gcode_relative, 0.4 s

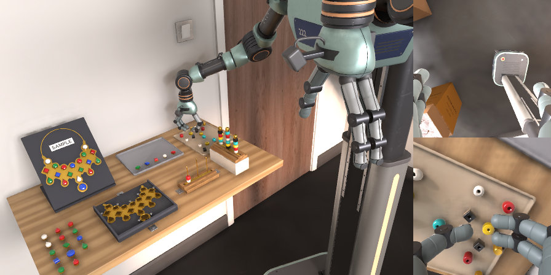R 367 -547 35, 0 0 -100, 74 -67 0, 20, tips 0 -19 130, 12 18 130, -12 18 130. L 349 383 496, 0 0 -100, 0 -100 0, 126, tips 0 75 145, 12 -74 147, -12 -74 147. Base. Camera 630 745 739, -22 -84 -49, -95 29 -8

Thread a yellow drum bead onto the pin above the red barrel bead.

T1 G91 G1 X-2.9 Y-12.8 Z-6.8 A0.3 B0.1 C-0.6 S19.9
T2 G91 G1 X0.0 Y-0.4 Z0.1
